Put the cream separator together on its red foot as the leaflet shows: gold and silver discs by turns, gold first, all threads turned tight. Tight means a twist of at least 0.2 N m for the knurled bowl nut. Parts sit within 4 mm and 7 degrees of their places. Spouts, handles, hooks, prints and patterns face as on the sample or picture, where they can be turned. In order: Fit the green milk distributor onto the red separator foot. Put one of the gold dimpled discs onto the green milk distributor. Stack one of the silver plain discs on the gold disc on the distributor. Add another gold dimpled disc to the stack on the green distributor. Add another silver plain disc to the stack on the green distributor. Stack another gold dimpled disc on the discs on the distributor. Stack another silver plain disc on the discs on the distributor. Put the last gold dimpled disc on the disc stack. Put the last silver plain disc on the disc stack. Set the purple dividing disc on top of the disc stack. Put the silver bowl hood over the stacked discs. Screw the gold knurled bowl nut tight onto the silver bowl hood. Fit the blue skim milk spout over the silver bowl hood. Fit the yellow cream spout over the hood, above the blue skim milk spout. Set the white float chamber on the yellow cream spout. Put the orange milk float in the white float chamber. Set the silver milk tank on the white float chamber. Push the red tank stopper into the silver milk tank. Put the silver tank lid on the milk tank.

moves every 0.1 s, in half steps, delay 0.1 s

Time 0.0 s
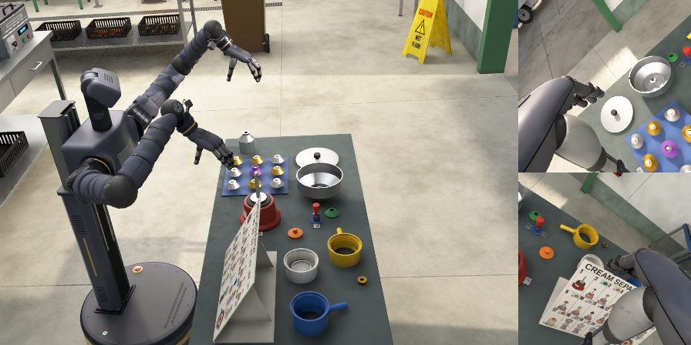C533 R447734624501600499598499483096t515488623i521606624m504606625r487607622l472604602e388714560 L469715744500600500402500517096t515512623i521394624m504394625r487393622l472396602e402717794

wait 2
R499502504504500501500
R497506510507500504500
R496510513511500505500e499502498
R496514522516498509500e497500497
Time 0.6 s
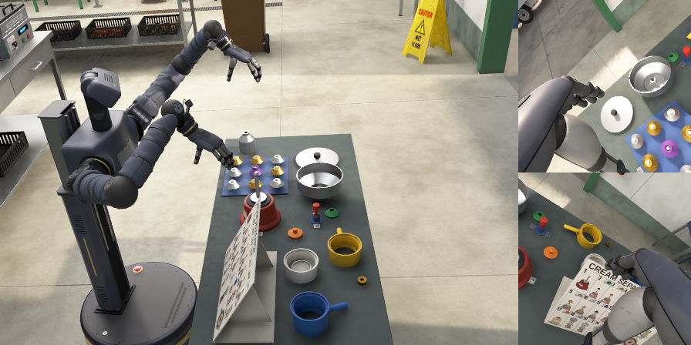C533 R446735626498600504598503483096t515488623i521606624m504606625r487607622l472604602e388715560 L469716744500600500402500517096t515512623i521394624m504394625r487393622l472396602e402717794

R492516527521498513500e499502498
R490516535527500514500e501506498
R488516540530502517500e499508496
R485516544536504521500e499508496
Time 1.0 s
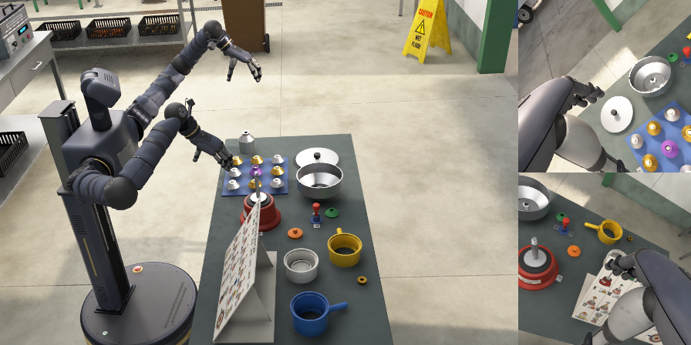C533 R444739634488597522598516485096t515488623i521606624m504606625r487607622l472604602e388716560 L469716744500600500401500517096t515512623i521394624m504394625r487393622l472396602e402717794

R483512549541504524500e498508493
R482506553547508526500e498510493
R481500557551512532500e498510493
R483492558554514537500e498512493
